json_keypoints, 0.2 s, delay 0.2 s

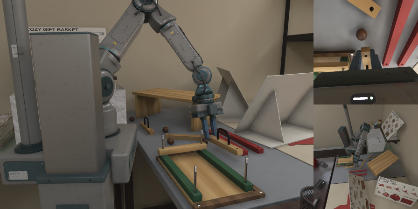R 134 -408 51, -23 -12 -97, 37 -93 3, 21. Base. Camera -739 -210 350, 98 0 -20, 0 -100 -2
{"arm": {"points": [161.3, -393.8, 167.3, 125.8, -388.9, 50.9, 141.3, -427.3, 51.9]}, "base": [0.0, 0.0, 0.000]}

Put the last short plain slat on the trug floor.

{"arm": {"points": [136.4, -415.3, 139.6, 105.7, -414.2, 23.1, 111.7, -433.5, 23.1]}}
